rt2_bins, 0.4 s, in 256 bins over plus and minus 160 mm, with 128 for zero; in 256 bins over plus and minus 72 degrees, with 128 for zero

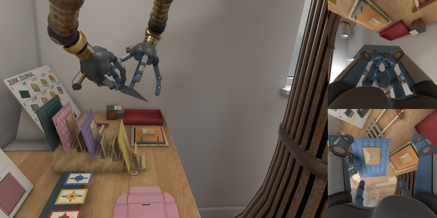R 602 -124 240, 21 45 -87, -90 -26 -35, 195, tips 0 -109 179, 109 0 179, 0 108 179, -109 0 179. L 639 -31 250, -34 -68 -65, 84 8 -53, 1, tips 0 9 178, 11 -1 178, 1 -12 178, -10 -2 178. Base. Camera 317 799 434, 15 -94 -30, -98 -18 6

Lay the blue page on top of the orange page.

0 135 129 138 131 127 128 0 128 128 128 128 128 128 128 128 128 128 128 128 132 113 124 125 132 133 255 128 128 128 128 128 128 128 128 128 128 128 128 128 128 128
